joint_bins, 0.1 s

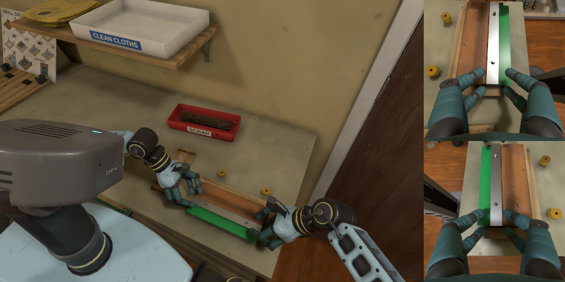R joints 44 100 -52 133 -56 59 -155, 332 -225 860, 3 61 -79, 100 -4 0, 30, tips 19 -24 131, 19 23 131, -19 24 131, -19 -24 131. L joints 64 47 -70 130 -94 65 -105, 344 -6 859, -2 -61 -79, -100 4 0, 33, tips 18 25 131, 19 -23 131, -19 -23 131, -19 24 131. Torso joints 572. Base. Camera -8 -245 1538, 63 29 -72, 40 -91 -2

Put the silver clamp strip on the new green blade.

130 121 135 125 120 138 133 86 128 128 128 128 128 128 128 127 128 128 128 128 134 122 128 121 131 137 150 91 128 128 128 128 128 128 128 129 129 128 127 128 128 128 128 128
